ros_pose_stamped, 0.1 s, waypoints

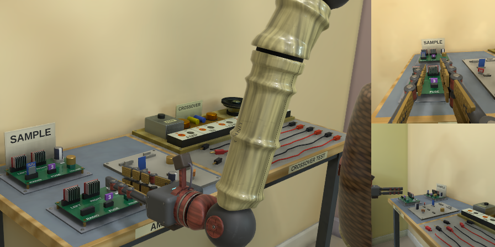R 586 303 89, 92 -38 -8, -38 -93 -1, 30. Camera 131 1127 509, 35 -89 -30, -92 -39 6
pose: {position: {x: 0.5860, y: 0.3028, z: 0.0889}, orientation: {x: 0.719, y: -0.144, z: 0.668, w: 0.128}}
gripper: {position: 0.0300}

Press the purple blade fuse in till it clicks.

pose: {position: {x: 0.5899, y: 0.3004, z: 0.0919}, orientation: {x: 0.766, y: -0.255, z: 0.589, w: 0.038}}
